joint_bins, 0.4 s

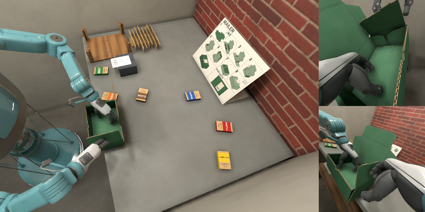R joints 36 27 -6 101 67 -78 -12, 543 -183 891, -1 43 -90, 79 56 26, 56, tips 16 11 124, 21 83 125, 4 82 125. L joints 72 23 -81 90 45 -52 46, 555 -1 799, -6 -16 -99, -87 49 -3, 56, tips 15 -11 125, 21 -82 125, 4 -82 126. Torso joints 244. Base. Camera 757 -407 1617, 10 49 -87, 99 -11 5

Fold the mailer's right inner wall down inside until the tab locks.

147 128 117 100 161 111 68 149 128 128 128 128 128 128 128 128 128 128 128 128 128 128 128 128 152 128 128 128 128 128 128 128 128 128 128 128 128 128
